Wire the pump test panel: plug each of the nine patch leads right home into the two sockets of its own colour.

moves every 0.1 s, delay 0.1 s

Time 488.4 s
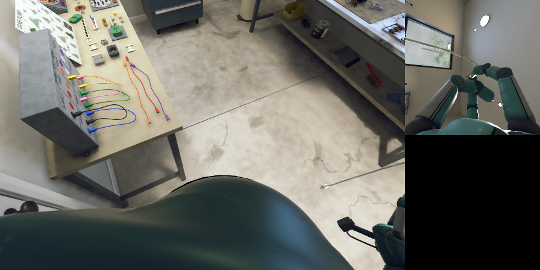C561 R591585270528451582484413453020t500529606i509505647m487508651e526641232 E518561

R499500501 B496501472
B497501479
B498501486
R500499501 B500501493
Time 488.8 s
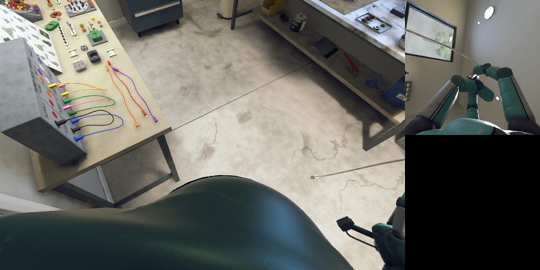C561 R591585270529451582484413453020t500529606i509505647m487508651e526641233 E518561

B502501498
R500500501 B506501500
B513501500
R500500502500499500500 B520500499
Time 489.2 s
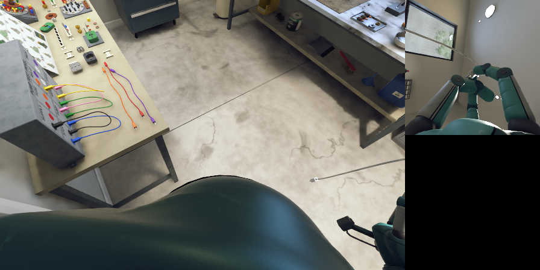C561 R591584270529451582484413453020t500529606i509505647m487508651e526641233 E518561

B527500498
B533500497
R501501502 B539500498
B544500498
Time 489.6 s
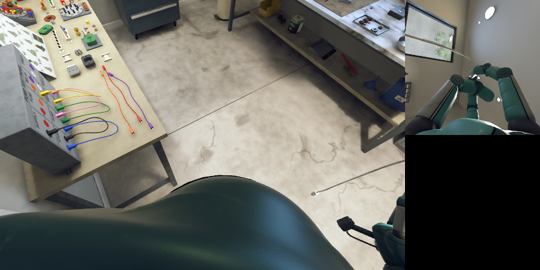C561 R591584270528451582484413453020t500529606i509505647m487508651e526641233 E518561

B550500499
B555500499
B559500500
B563500500
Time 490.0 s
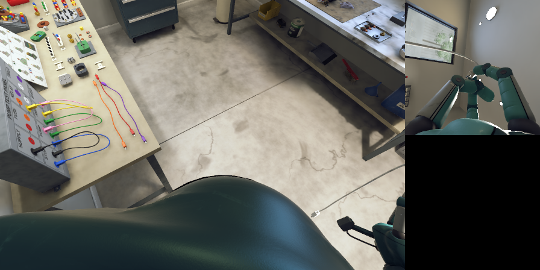C561 R591584270528451582484413453020t500529606i509505647m487508651e527641233 E518561

B567500500
B571500500
B573500501
B575500502
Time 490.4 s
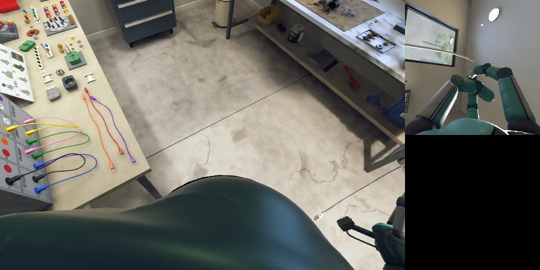C561 R591585270528451582484413453020t500529606i509505647m487508651e526641233 E518561

B576500502
B577499502
B577499502
B577500503
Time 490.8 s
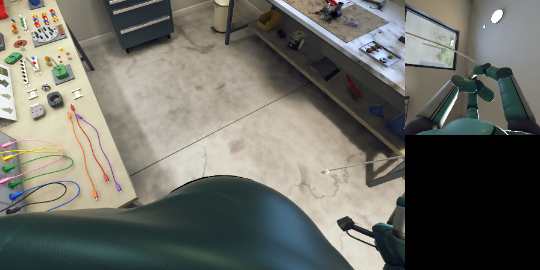C561 R591585270528451582484413453020t500529606i509505647m487508651e526641232 E518561

B576500505
B574500504
B572500503
B570500503
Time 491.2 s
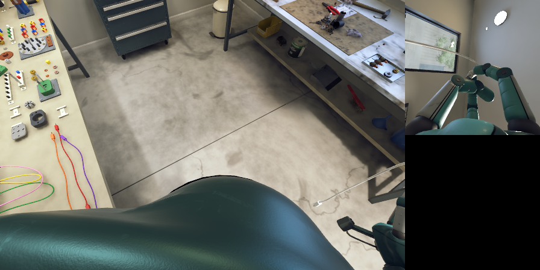C561 R591585270528451582484413453020t500529606i509505647m487508651e526641232 E518561

B566500503
B562500503
B558500503
B554500502
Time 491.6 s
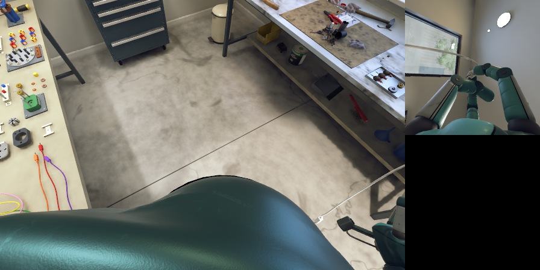C561 R591585270528451582484413453020t500529606i509505647m487508651e526641232 E518561

B549500502
B543500502
B537500502
B530500501
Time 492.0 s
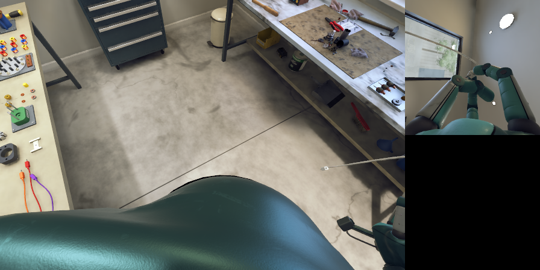C561 R591585270528451583484413453020t500529606i509505647m487508651e526641232 E518561

B524500501
B518500500
B511500500
B505500500
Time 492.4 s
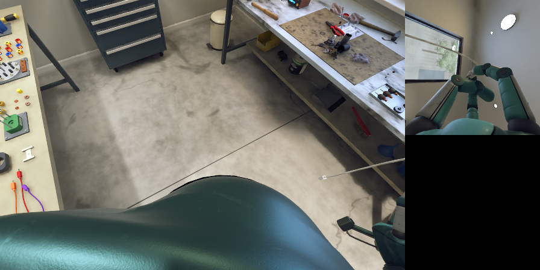C561 R591585270528451582484413453020t500529606i509505647m487508651e526641232 E518561

hold
hold
hold
hold
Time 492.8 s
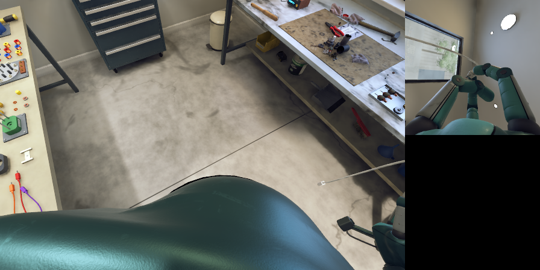C561 R591585270528451582484413453020t500529606i509505647m487508651e526641233 E518561

hold
hold
hold
hold
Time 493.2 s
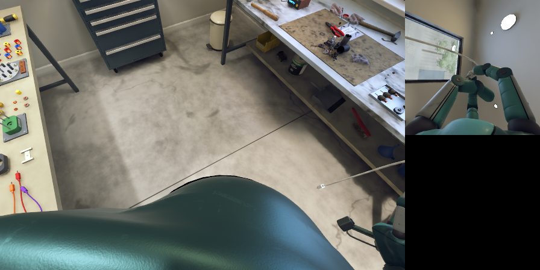C561 R591585270528451582484413453020t500529606i509505647m487508651e526641232 E518561

hold
hold
hold
B501500502
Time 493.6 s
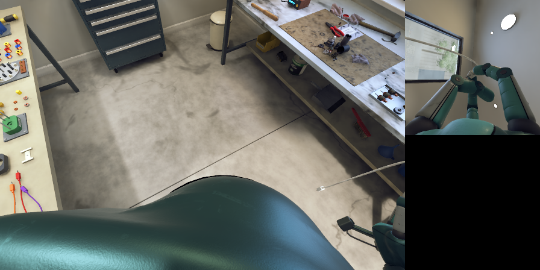C561 R591585270528451582484413453020t500529606i509505647m487508651e526641232 E518561

B502500506
B504500511
B506500517
B509500522
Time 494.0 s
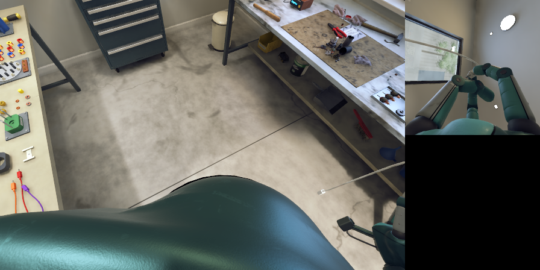C561 R591585270528451582484413453020t500529606i509505647m487508651e526641233 E518561

R500500502 B511500527
B513500532
B514500537
B516501542
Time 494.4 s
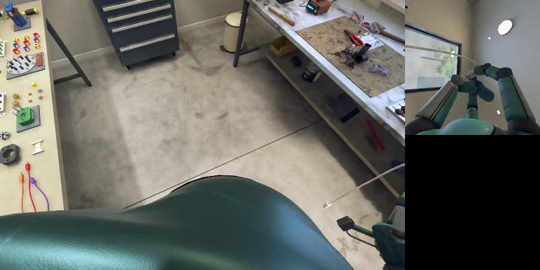C561 R591585270528451582484413453020t500529606i509505647m487508651e526641233 E518561

B518501546
B520501551
B521501554
B523501559
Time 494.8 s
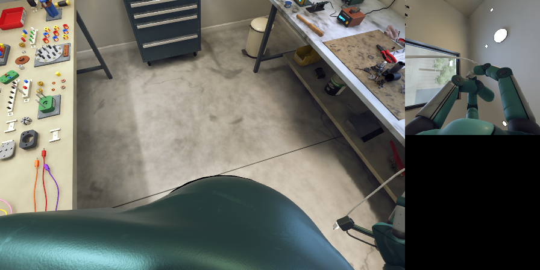C561 R591585270528451582484413453020t500529606i509505647m487508651e526641233 E518561

R499500501 B524501563
B526502567
B527502571
B529502573
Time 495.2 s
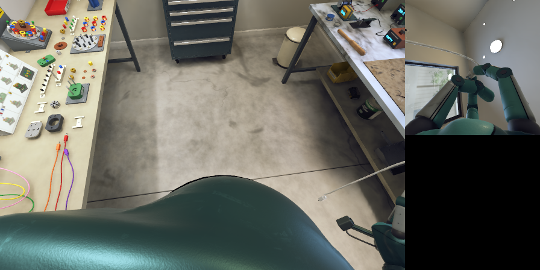C561 R591585270528451582484413453020t500529606i509505647m487508651e526641233 E518561

B530502575
B531502579
B531503581
B533503584
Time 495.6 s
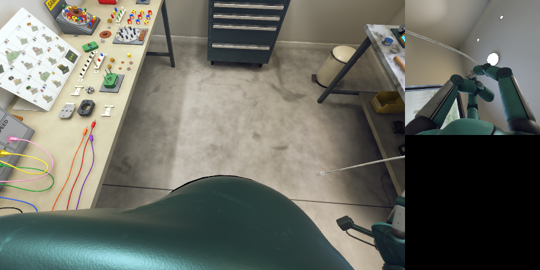C561 R591585270528451582484413453020t500529606i509505647m487508651e526641233 E518561

B533503585
B534503586
B534503588
B535503589
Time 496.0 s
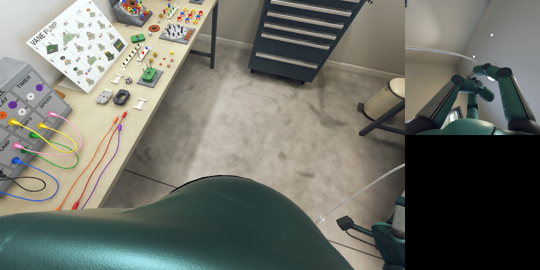C561 R591585270528451582484413453020t500529606i509505647m487508651e526641233 E518561

R499500501 B535503590
B535503590
B536503590
B536504591
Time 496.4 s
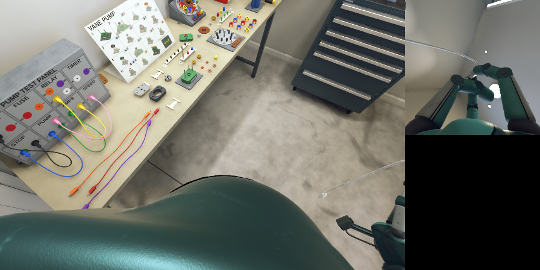C561 R591585271528451582484413453020t500529606i509505647m487508651e526641233 E518561

B535504590
B534504589
B534503585
B534503585
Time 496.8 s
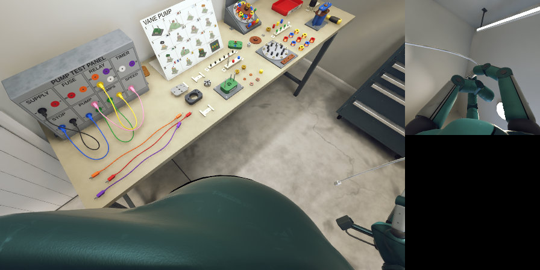C561 R591585271528451582484413453020t500529606i509505647m487508651e526641232 E518561

B533503585
B532503584
B532503580
B531503578
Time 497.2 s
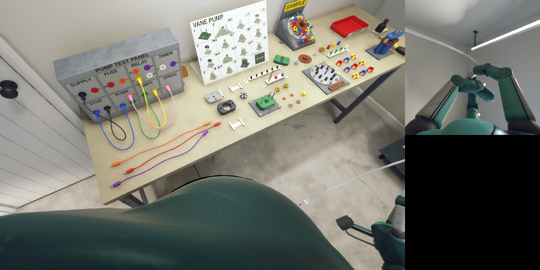C561 R591585271528451582484413453020t500529606i509505647m487508651e526641233 E518561

R499499500 B529503575
B528503572
B527503568
B526503564
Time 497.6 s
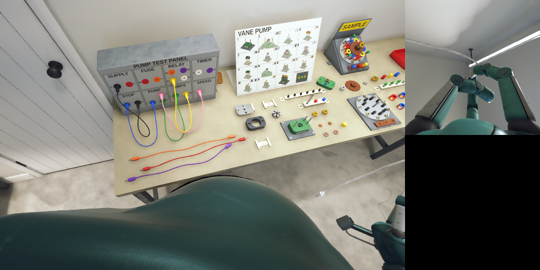C561 R591585271528451582484413453020t500529606i509505647m487508651e526641232 E518561

B524503559
B522502555
B520502551
R499500498 B519502547
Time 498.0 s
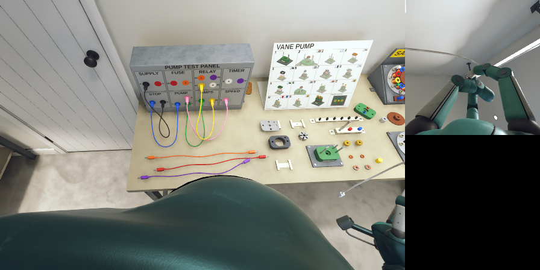C561 R591585271528451582484413453020t500529606i509505647m487508651e526641232 E518561

B518502543
R500500499 B516502538
B514502533
B512502529
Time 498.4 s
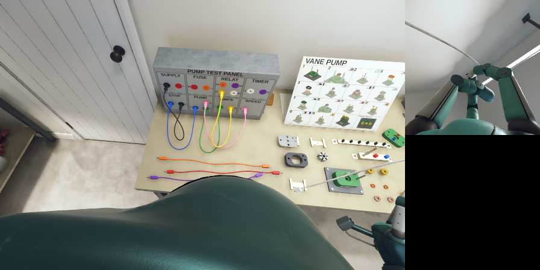C561 R591585270528451582484413453020t500529606i509505647m487508651e526641232 E518561

B510502525
B508501520
B506501515
R500499499 B504501511
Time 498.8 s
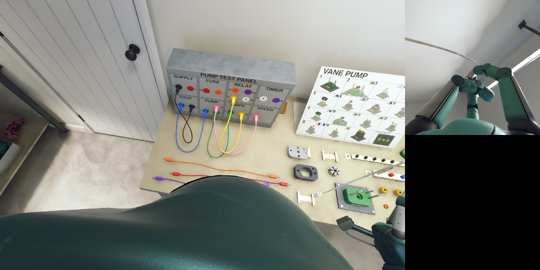C561 R591585270528451582484413453020t500529606i509505647m487508651e526641232 E518561

B502501507
hold
hold
B500500500
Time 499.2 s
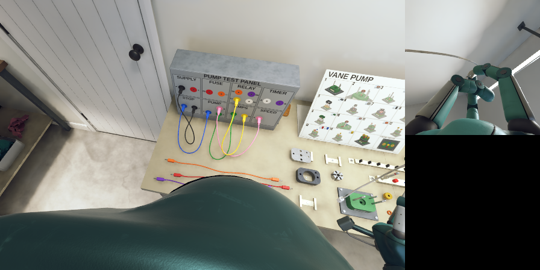C561 R591585270528451582484413453020t500529606i509505647m487508651e526641232 E518561

hold
hold
R500499501
R500494500e500494500
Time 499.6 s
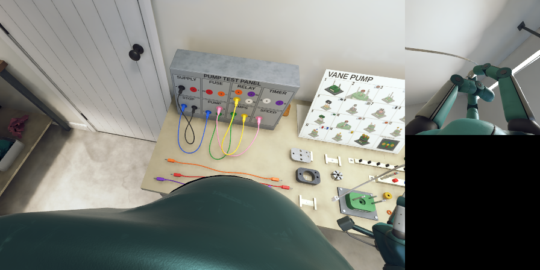C561 R591584270528451582484413453020t500529606i509505647m487508651e526641232 E518561

R500486500e500486500
R500478500e501479500
R499473500e503476499
R499474500e502477499
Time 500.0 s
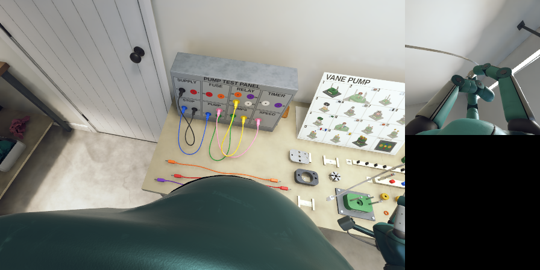C561 R591584270528451582484413453020t500529606i509505647m487508651e527641232 E518561

R500477500e501478500
R500479500e500479500
R500480500e499479500
R500483500e497480501
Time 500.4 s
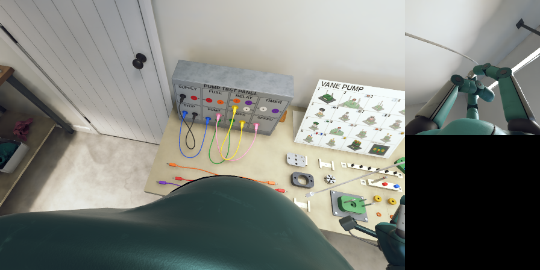C561 R591583270528451582484413453020t500529606i509505647m487508651e527641232 E518561

R500491500e496486502
hold
hold
hold
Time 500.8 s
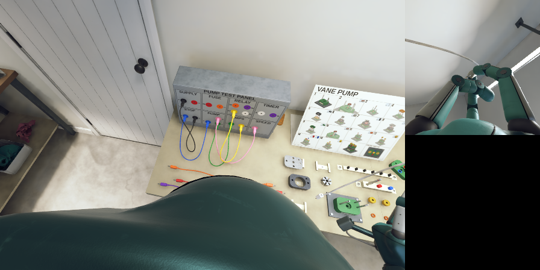C561 R591585270528451582484413453020t500529606i509505647m487508651e526641233 E518561

hold
hold
hold
hold
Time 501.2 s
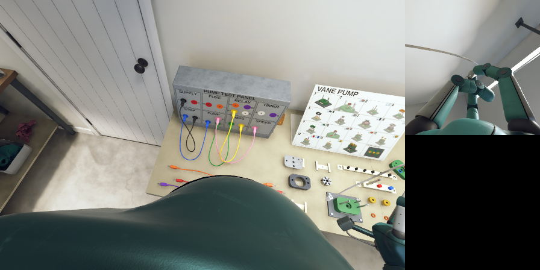C561 R591585270528451582484413453020t500529606i509505647m487508651e526641232 E518561

hold
hold
hold
hold
